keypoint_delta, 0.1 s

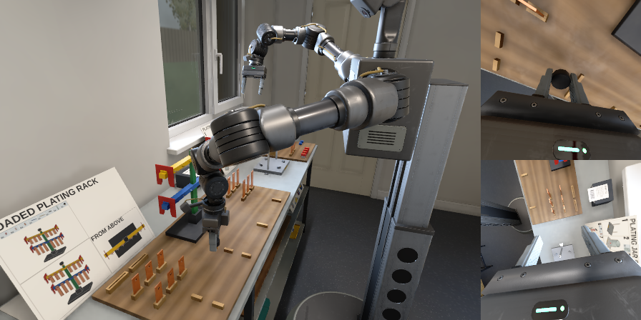R 56 177 1406, -15 92 -35, -93 -1 37, 76. L -75 558 734, -1 100 0, 12 0 99, 32. Base. Camera 654, 0 36 93, 100 -1 0

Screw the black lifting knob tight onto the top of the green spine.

R500500501 L482446525501499469508499533 B500500500
